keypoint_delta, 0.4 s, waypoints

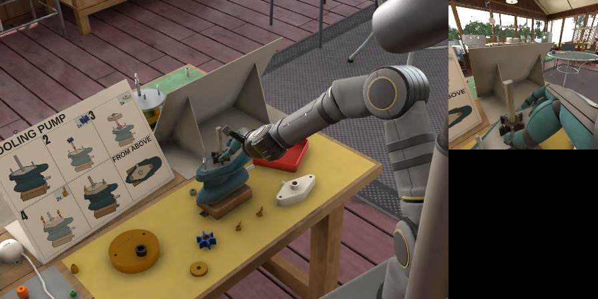R -50 843 1112, -67 71 22, 32 0 95, 32, tips 12 9 104, 13 69 105, 5 37 62. Base. Camera 1013, -4 60 80, 100 6 0

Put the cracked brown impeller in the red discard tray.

R491510503498500497501500506t500501500i500500500m500500499
